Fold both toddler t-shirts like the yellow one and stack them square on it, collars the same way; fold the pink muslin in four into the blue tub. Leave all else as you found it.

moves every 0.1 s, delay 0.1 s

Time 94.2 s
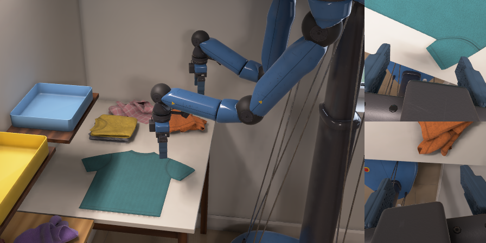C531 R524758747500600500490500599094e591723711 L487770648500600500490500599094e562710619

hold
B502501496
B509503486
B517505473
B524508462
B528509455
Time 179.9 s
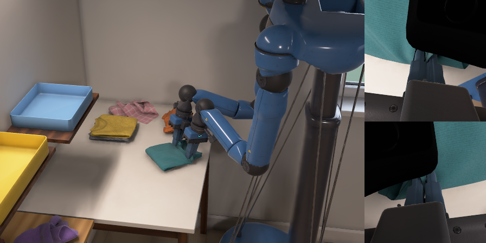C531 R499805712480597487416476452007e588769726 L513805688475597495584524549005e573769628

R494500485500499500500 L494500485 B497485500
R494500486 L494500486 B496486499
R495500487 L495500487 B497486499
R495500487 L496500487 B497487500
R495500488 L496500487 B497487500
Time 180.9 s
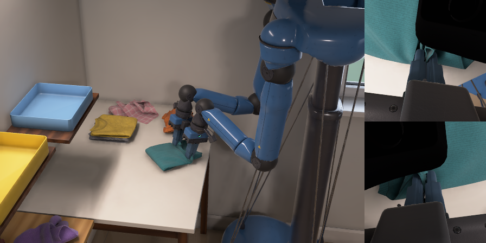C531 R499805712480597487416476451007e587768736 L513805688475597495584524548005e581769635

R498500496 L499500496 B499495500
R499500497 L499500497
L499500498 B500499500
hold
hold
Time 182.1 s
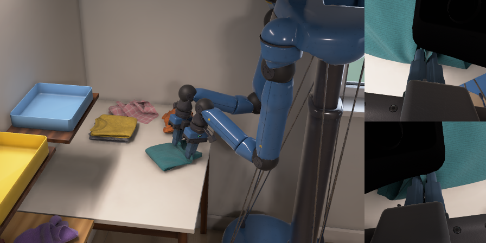C531 R498803711479597486416474452007e585768737 L511803688473596495584526548005e581769637

R485477494497500506500 L486478493497500506500
R484474492496500506500 L485475493497500506500
R485473493497500506500 L486473493497500505500
R486472493497500505500 L486472493497500505500
R487472492497500505500 L487472492496500505500
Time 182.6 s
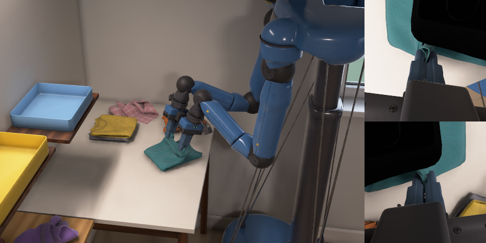C531 R490790708468593480420463454007e579767736 L504790684464593490581537546005e577769640

R489477494497500505500 L489477493496499505500
R493483496498500505500 L492483496497499505500
R500494500499500502500 L500495499
R506505503 L507505503500500500500
R512514507501500499500 L513514507501500498500
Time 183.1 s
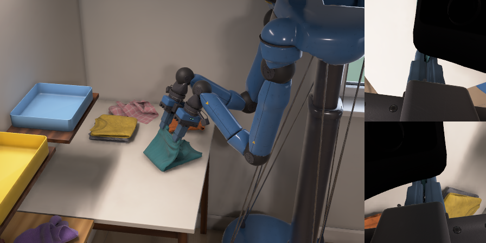C531 R486782706463590477422456455007e578766736 L500782682457589485577544545005e576768642

R517518510501500498500 L517519510501500498500
R518519510501500498500 L518520510501500498500
R516520509501500498500 L517519509502500498500
R514518508501500498500 L514518508502500498500
R513516507502500498500 L512517506501500498500
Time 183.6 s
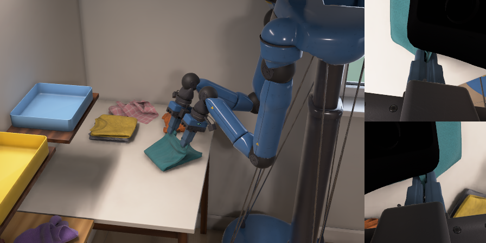C531 R494791710465591478421459454007e587768738 L508791687460591487579541546005e580769639

R512516507502501498500 L512515506501500497500
R511516506501501498500 L511515506501500497500
R510516506501500497500 L510515506501500498500
R509514506 L510515505502501498500
R508512504501500498500 L508512504
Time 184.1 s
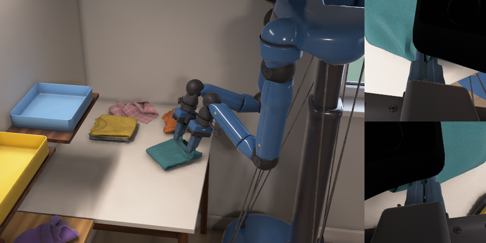C531 R501800714469593480419464454007e594769739 L514800690464593489580537547005e582769636

R506509503 L505508503501500499500
L503505502
L501502500500500499500
hold
R500500500 L500499500
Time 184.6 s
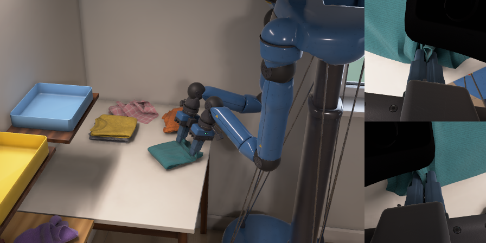C531 R503804715471594481418465453007e596769740 L517804692466594491581534547005e583769635

hold
R501501502501500500500 L502500502
R502501503 L503501503
R503502503 L504501504
R504502503500500500503 L504501504500500500505
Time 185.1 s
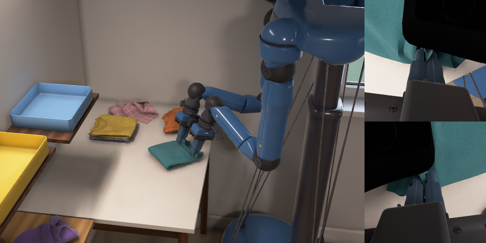C531 R503804716471594482419466453007e597769740 L518804692466594491582534547005e583769635

R503500503500500499500 L503501503500500499500
R502499502501500498518 L502500502501500499519
L501499501501500498500
R501499500501499498509 L501498501501500497522
R503499501502500497500 L503498502502500497500
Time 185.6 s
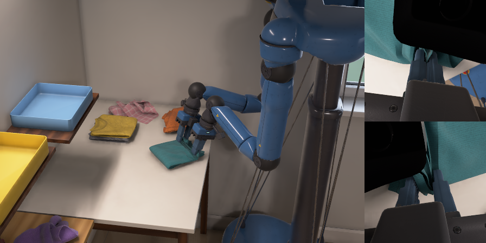C531 R505805717473595483418468453025e597769740 L519805694468594491582532547009e583769636

R507500503503500496500 L506500503502500497500
R511500506502500496500 L510501505502499496500
R514500508502500496500 L514500508503499496500
R515500508503500496500 L515500509503500496500
R514501508503500495503 L514501508502501495503
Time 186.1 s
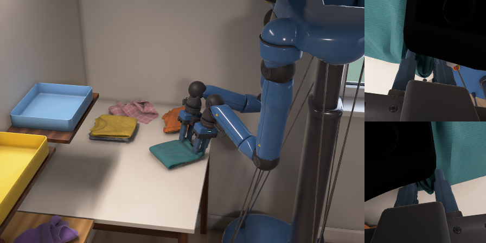C531 R510805720480597487416476451027e598769740 L524804697475597496584524549027e583769636

R510501506502500495500 L510501507502500496500
R506500504501500496512 L506500506502500496512
R503497502501500497500 L503498504502500497500
R502495501500500498512 L501496503501500498519
R501493501500499498500 L500493502501500498500
